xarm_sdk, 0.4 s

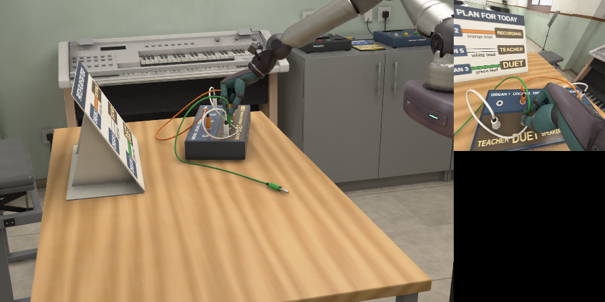R 514 -435 115, 31 33 -89, 74 -68 1, 0, tips 16 35 125, 17 51 126, 7 44 72, -10 40 64, -21 39 58. Base. Camera 872 1288 615, -19 -92 -34, -98 21 -3
arm.set_servo_cartesian([513.8, -435.0, 114.6, 179.6, -26.9, 47.6])
arm.set_gripper_position(0)
arm.move_thumb(16.1, 34.6, 124.9)
arm.move_index(17.4, 51.4, 125.5)
arm.move_middle(6.6, 43.7, 72.4)
arm.move_ring(-9.7, 40.2, 64.3)
arm.move_little(-21.2, 38.9, 58.0)
base.move(0.0, 0.0, 0.0)

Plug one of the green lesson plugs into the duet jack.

arm.set_servo_cartesian([511.8, -433.2, 93.2, 180.1, -26.7, 47.5])
arm.move_thumb(16.1, 53.6, 118.9)
arm.move_index(19.4, 34.4, 118.6)
arm.move_middle(6.6, 43.7, 68.4)
arm.move_ring(-9.7, 40.2, 60.2)
arm.move_little(-20.2, 39.9, 55.1)
base.move(0.1, -0.1, 0.0)
